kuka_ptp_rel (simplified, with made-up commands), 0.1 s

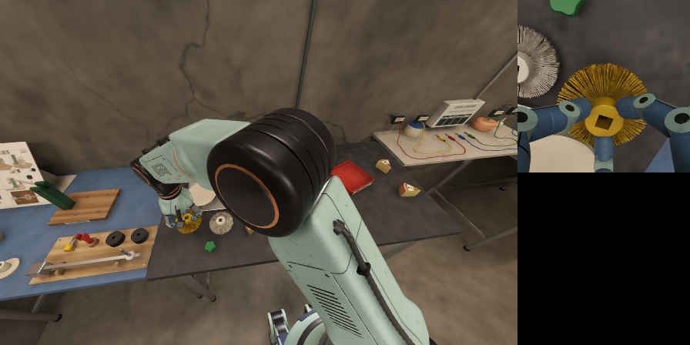R joints -46 31 87 -6 56 -29, 373 400 87, 0 1 -100, 20 98 1, 27, tips 0 -20 145, 18 10 146, -20 12 145. Torso joints 279. Base. Camera 51 198 628, 67 -10 -73, -15 -99 0

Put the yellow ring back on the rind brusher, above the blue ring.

PTP_REL {A1 0.43, A2 -1.32, A3 -1.35, A4 0.20, A5 2.62, A6 -0.77}
GRIP(11.7)
